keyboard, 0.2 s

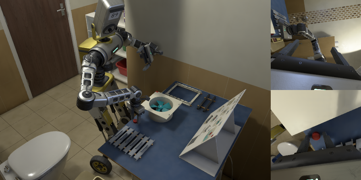R -11 946 1011, 0 100 0, 67 0 -74, 46. L 30 647 1218, -37 -2 -93, -31 -94 14, 110. Base. Camera 1810, -1 58 81, 100 1 0

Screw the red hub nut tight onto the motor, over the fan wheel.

R> f4 s1
